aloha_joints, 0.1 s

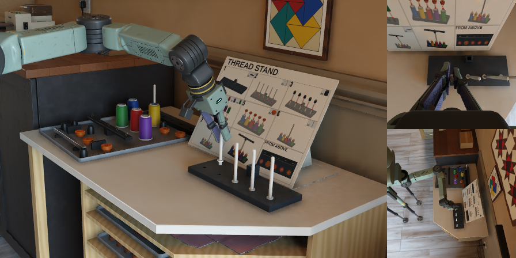R joints -12 95 91 107 116 89 91, 715 -327 129, 50 -3 -87, -9 -100 -2, 6. Torso joints 605. Base. Camera -231 -1182 538, 67 68 -30, 72 -69 2
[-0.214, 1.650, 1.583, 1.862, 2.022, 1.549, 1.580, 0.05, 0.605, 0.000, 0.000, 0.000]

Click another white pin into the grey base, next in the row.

[-0.215, 1.623, 1.593, 1.867, 2.050, 1.546, 1.575, 0.00, 0.605, 0.000, 0.000, 0.000]
